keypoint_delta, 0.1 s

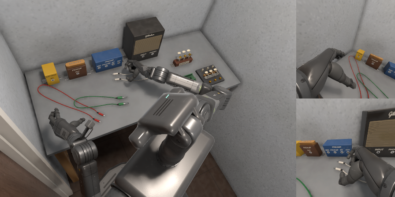R 31 967 743, -69 72 -8, -24 -12 96, 32, tips 16 13 113, 16 78 109, 6 43 75, -10 40 67, -21 39 60. L -197 877 419, -1 60 80, 96 23 -17, 96, tips 15 12 123, 21 -106 124, 4 -106 125, -13 -107 122, -28 -104 102. Base. Camera 1854, 14 85 52, 99 -16 0

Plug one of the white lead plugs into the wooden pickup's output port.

R484511499513513518519516492t500510493i501490498m500500500r500500501l500500500 L500500500 B500500500
